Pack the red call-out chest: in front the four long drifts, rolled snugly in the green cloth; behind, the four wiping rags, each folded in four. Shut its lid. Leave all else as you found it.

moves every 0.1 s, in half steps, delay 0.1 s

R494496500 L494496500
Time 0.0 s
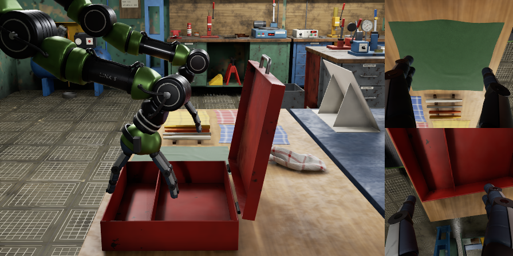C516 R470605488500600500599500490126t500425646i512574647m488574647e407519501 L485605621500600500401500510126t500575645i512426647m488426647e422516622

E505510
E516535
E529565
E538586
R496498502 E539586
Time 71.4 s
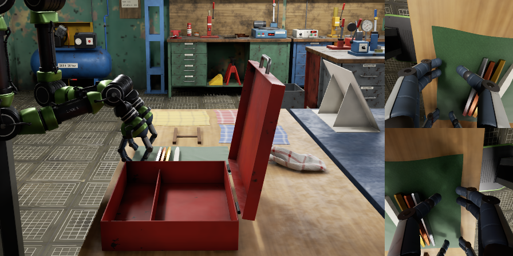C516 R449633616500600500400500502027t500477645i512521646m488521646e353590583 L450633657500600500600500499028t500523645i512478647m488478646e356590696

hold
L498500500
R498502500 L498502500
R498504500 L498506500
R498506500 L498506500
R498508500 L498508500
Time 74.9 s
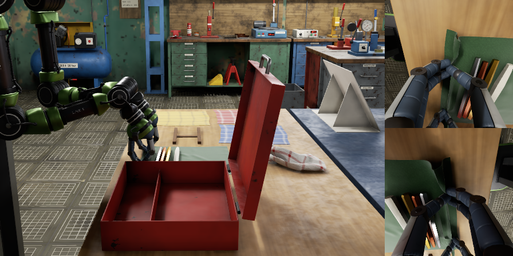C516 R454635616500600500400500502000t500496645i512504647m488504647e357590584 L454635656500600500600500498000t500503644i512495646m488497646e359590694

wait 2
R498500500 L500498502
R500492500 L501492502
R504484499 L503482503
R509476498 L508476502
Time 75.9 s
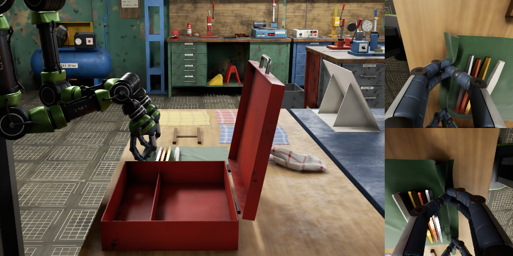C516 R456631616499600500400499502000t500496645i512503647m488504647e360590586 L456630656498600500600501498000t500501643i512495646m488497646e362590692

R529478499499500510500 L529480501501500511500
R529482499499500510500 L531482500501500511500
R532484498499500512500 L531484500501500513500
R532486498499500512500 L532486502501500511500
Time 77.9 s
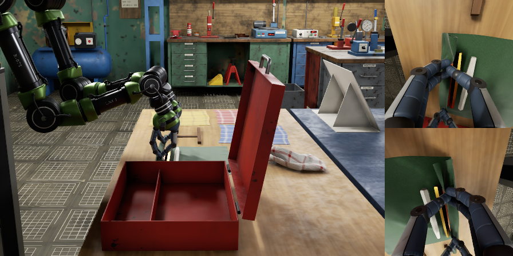C516 R471627616483598501402483502000t500496645i512503647m488504647e382586592 L472627656482598500598518498000t500501643i512495646m488497646e384586685

R525506498499500506500 L525504500
R525504498500500506500 L524506502500500506500t500474481m500523486
R525506498500500506500 L524506502500500506500
R525504498500500506500 L524506502500500506500
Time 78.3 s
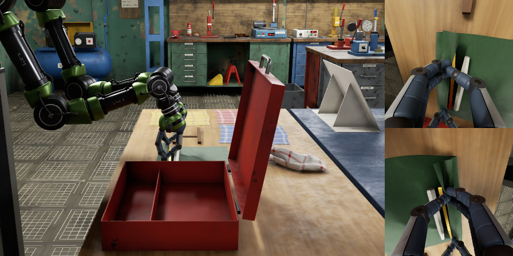C516 R476628616479598500402479501000t500496645i512503646m488504647e387584593 L476628656479598500598521498000t500499642i512496646m488498645e389584684

R525506498500500506500 L525504500500500506500
R525504498500500506500 L524504502500500506500
R525504498500500506500 L527504501500500506500
R525504498500500506500 L526504503500500506500
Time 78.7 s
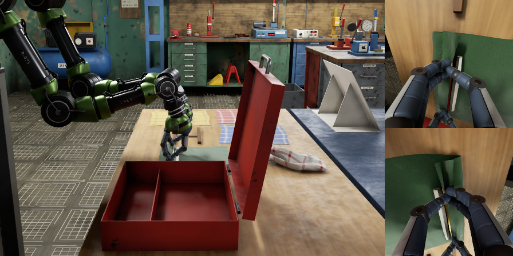C516 R480629616475597501403475501000t500496645i512503646m488504647e393582594 L480629656475597500597525498000t500499642i512496646m488498645e395582683

R525504498498500508500 L527504501500500508500
R525504498500500508500 L525506500500498508500
R525504498500500508500 L525506500500498508500
R523508498499500510500 L524508502499500510500
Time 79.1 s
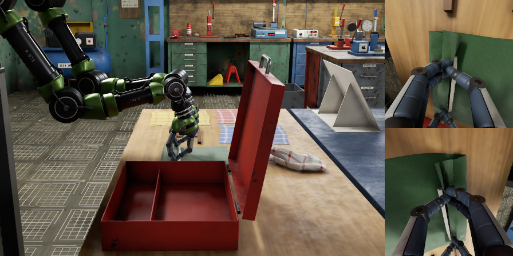C516 R484630616470595501405470501000t500496645i512503646m488504647e399579595 L484630656470595500595530498000t500499642i512496646m488498645e401578681

R523510500499500512500 L522508502501500513500
R519510499499500512500 L520508501501500511500
R515508500 L514508502500500508500
R509508498501502504500 L510506502
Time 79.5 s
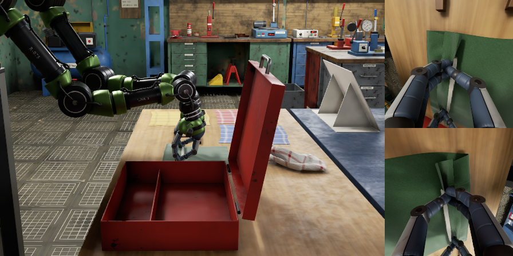C516 R488631616464593500407464501000t500496645i512503646m488504647e406575596 L488631656464593500593536498000t500499642i512496646m488498645e408574680

R502508499500502502500 L504504501500500502500
hold
hold
L500500502
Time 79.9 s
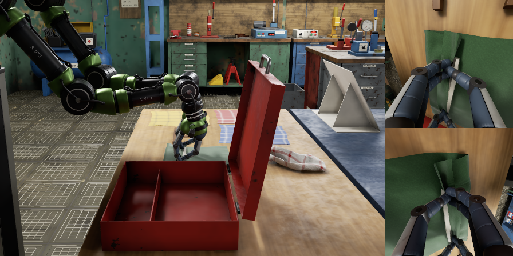C516 R488631616463593501407463501000t500496645i512503646m488504647e409573596 L489632656462593500593538498000t500499642i512496646m488498645e410573680

hold
R499506498 L500498502
R499502498 L501494502
R500498498 L502490500
R502494499 L504488501
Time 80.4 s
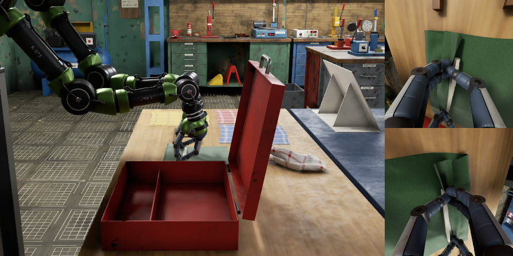C516 R488631616462593501407462501000t500496645i512503646m488504647e409573596 L489631656462593500593538498000t500499642i512496646m488498645e410573680

R506492500 L506488501
R509494498 L510492502
R513496499 L514494502
R515498498 L516496502
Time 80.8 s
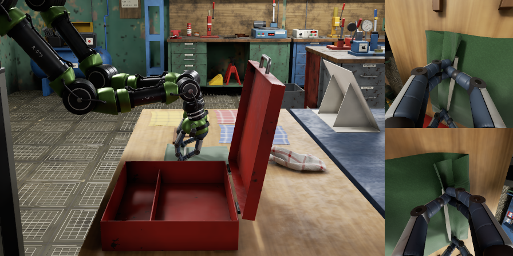C516 R490630616462593501407462502000t500496645i512503646m488504647e409573596 L490630656462593500593538498000t500499642i512496646m488498645e411572680

R517498498 L518498501
R519500499 L518500501
R519502499 L518502501
R519504499 L518506503
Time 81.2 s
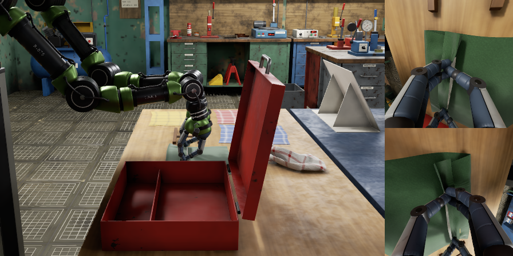C516 R492630615462593501407462502000t500496645i512503646m488504647e412571597 L493630656462593500593538498000t500499642i512496646m488498645e414570679

R515508498 L516508502
R511510499 L514510502
R506512500 L508512502
R500514498 L501514502
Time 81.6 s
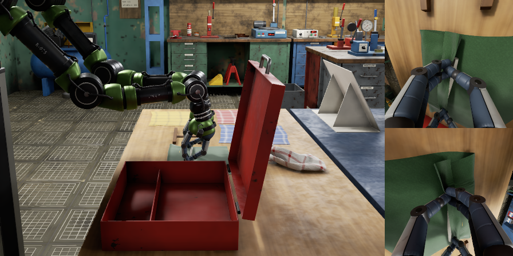C516 R495631615462593501407462502000t500496645i512503646m488504647e415568597 L496631656462593500593538498000t500499642i512496646m488498645e417567679

R496516499 L498514501
R492518498 L494514500
R490518499 L494512500
R490518499
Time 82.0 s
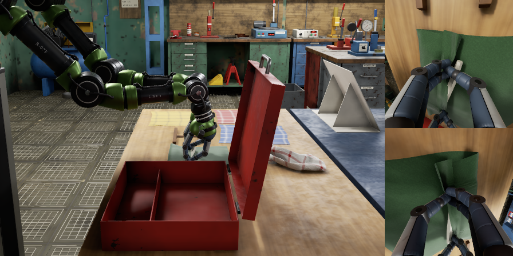C516 R496632615463593501407463501000t500496645i512503646m488504647e416567597 L496633656462593500593538498000t500499642i512496646m488498645e417567678

L497504503
hold
hold
hold
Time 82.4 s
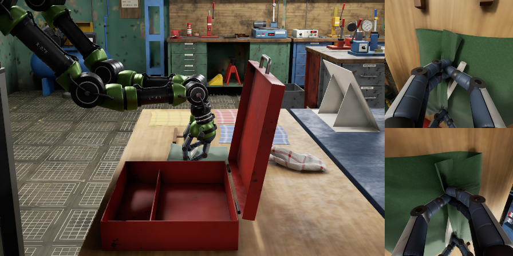C516 R496633616463593501407463502000t500496645i512503646m488504647e416568597 L496634656462593500593538498000t500499642i512496646m488498645e417567678

hold
hold
R495498497 L497496503
R495492497 L497488503
R495484497 L498480501
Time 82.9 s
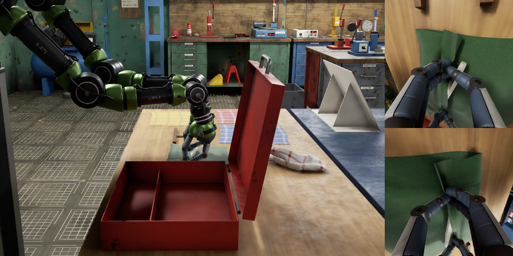C516 R496633616463593501407463502000t500496645i512503646m488504647e415568597 L496634656463593500593537498000t500499642i512496646m488498645e417567679

R494478499 L498474501
R496476499 L498472501
R496476499 L498472501
R499480498 L501476502
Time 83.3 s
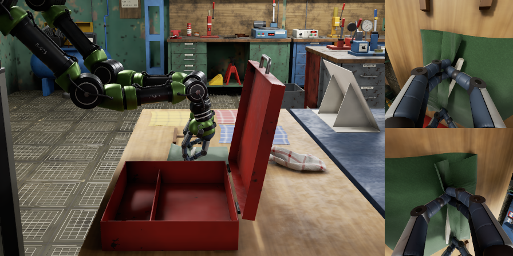C516 R495630615463593501407463502000t500496645i512503646m488504647e415568597 L496630656463593500593537498000t500499642i512496646m488498645e416568679

R500484498500500498500 L506480501500500498500
R506488500499500496500 L515484500501500496500
R509490498 L521486499
R511492499499500496500 L527488499501500494500
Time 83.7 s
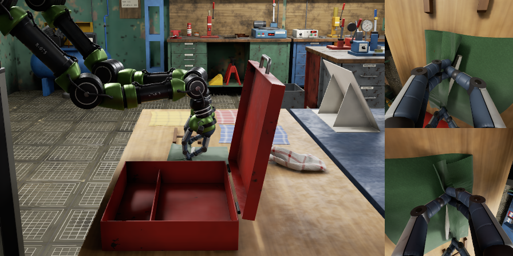C516 R496628615463593501407463501000t500496645i512503646m488504647e415568597 L497627656463593500593537498000t500499642i512496646m488498645e417567679

R513494499500500494500 L532490498
R513498499 L532496498500500494500
R515500500500500494500 L530498497
R515504500 L527504499500500494500
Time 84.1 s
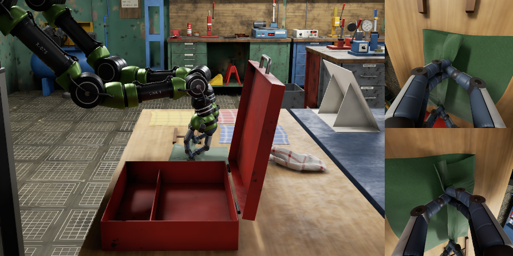C516 R498627615466594501406466501000t500496645i512503646m488504647e415568597 L502626655465594500594535498000t500499642i512496646m488498645e421564678

R515506500501500496500 L527506499
R513508499501500496500 L525510498
R508510500501500496500 L519512497501500496500t500475482m500520488
R506514500499500496500 L513514497
